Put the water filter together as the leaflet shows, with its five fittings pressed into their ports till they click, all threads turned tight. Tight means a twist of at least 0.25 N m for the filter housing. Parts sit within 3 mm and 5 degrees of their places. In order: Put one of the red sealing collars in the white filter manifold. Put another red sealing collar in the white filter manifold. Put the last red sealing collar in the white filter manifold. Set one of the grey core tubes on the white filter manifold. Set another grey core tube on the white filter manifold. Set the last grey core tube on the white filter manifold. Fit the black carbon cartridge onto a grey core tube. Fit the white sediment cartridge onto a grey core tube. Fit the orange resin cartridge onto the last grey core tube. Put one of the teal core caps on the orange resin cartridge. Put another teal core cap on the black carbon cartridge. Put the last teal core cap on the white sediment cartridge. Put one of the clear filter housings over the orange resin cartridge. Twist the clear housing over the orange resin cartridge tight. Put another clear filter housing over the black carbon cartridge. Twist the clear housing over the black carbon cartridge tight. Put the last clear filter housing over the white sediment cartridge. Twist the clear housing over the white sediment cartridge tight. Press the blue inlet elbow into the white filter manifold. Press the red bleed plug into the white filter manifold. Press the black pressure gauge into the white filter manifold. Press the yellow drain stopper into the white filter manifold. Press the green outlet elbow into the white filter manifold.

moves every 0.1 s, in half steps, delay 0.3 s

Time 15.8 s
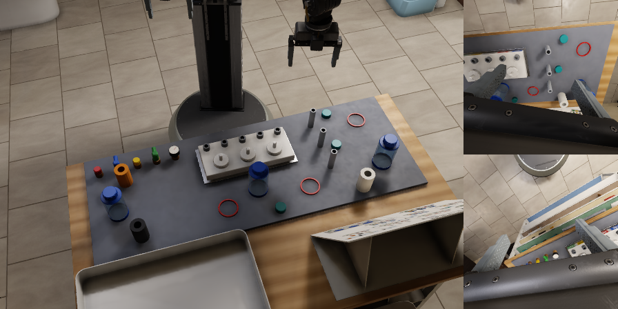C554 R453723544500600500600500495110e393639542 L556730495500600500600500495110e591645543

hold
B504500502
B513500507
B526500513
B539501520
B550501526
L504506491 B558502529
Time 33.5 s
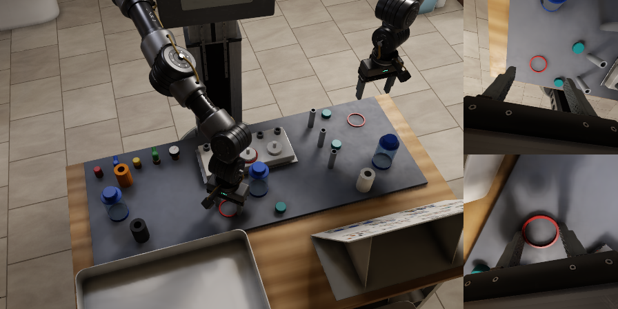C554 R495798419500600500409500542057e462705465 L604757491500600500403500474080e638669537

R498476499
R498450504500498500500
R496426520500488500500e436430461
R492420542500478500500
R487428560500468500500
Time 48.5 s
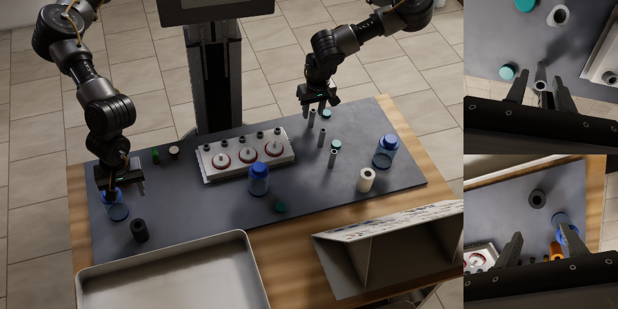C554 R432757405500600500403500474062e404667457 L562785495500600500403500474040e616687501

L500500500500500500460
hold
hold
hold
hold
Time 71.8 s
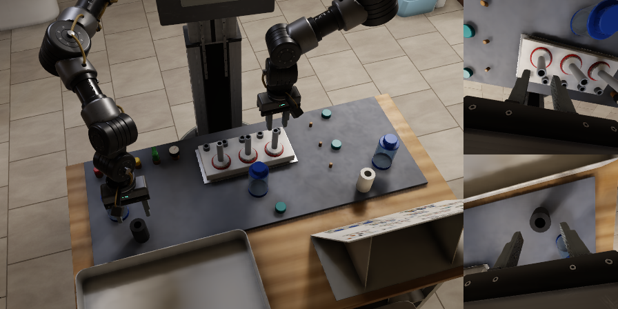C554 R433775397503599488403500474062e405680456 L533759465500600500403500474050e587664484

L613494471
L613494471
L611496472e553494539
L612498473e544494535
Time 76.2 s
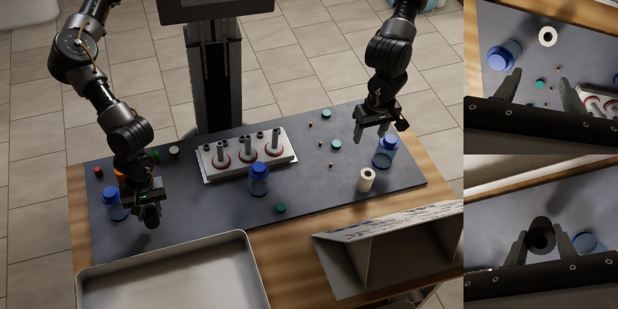C554 R444779404503599489403500474041e408682455 L593757449500600500403500474062e614664502

R590450573510500502500e557464499
R592454573509500504500e563466501
R592456573510500502500
R593456571508500501500e576466507
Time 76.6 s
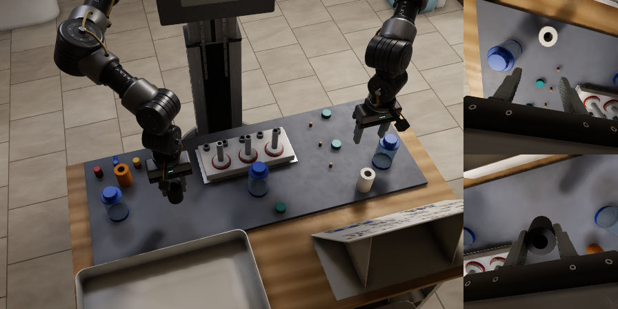C554 R464767419501600495403500474041e418672454 L593757449500600500403500474062e614664502

R591458571508500501500e576458511
R592462573510500502500e585462515
R594466574510500502500e587462521
R596470575510500502500e590472524
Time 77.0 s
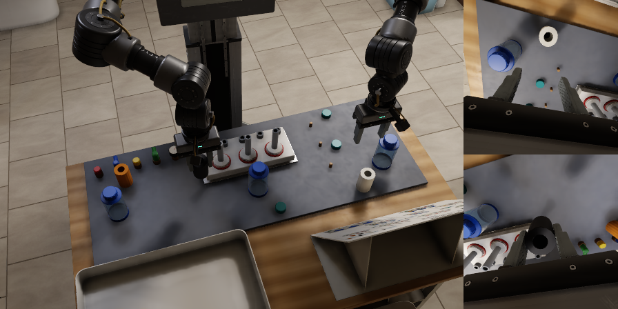C554 R479759432500600500403500474041e427668455 L593757449500600500403500474062e614664502

R593480571508500501500e585486524
R586492568508500501500
R562508549
R536520531
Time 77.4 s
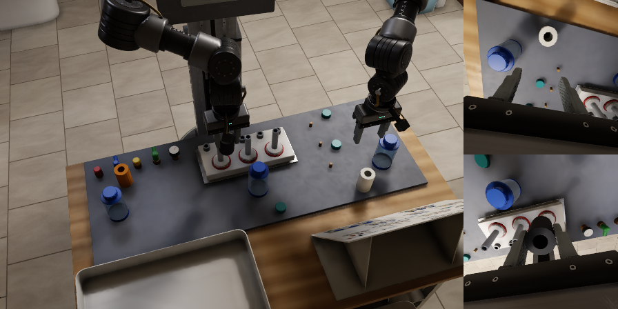C554 R500752448498600506403500474041e448660460 L593757449500600500403500474062e614664502

R514518513503500499500
hold
hold
hold
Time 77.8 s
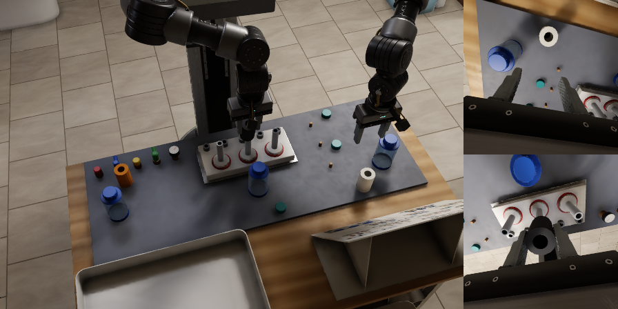C554 R511753456497600509403500474041e456662462 L594757449500600500403500474062e614664502

hold
R500508500
R498516499
R498516499
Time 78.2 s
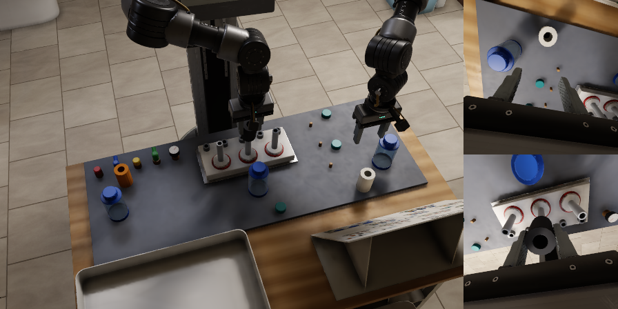C554 R511754457498599510403500474041e456663462 L593757449500600500403500474062e614664502

R497510501
R498504504
R499500508
R499498508
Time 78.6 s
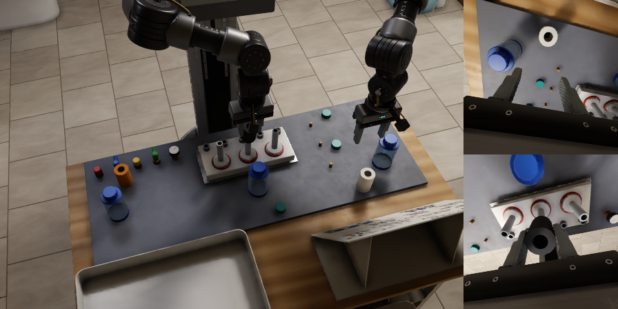C554 R511757457498599510403500474041e457665462 L593757449500600500403500474062e614664502

R498500505
R498502504497500501500
R498502504496500500500
R498502504488500497500
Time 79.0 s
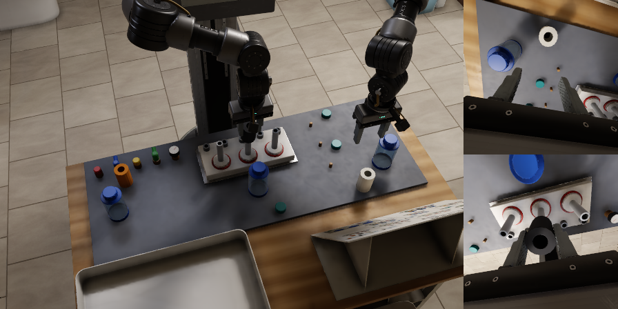C554 R511757458498599510403500474041e456665462 L593757449500600500403500474062e614664502

R498500505481500494500
R499502506475500491500
R499504506475500493500
R498508505478500495500
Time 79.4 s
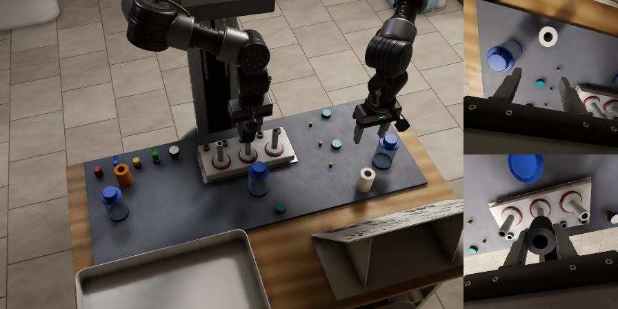C554 R511758458498600505403500474041e455665461 L593757449500600500403500474062e614664502

R498510504484498497500
R499506502490498498500
R499502502496500498500
hold
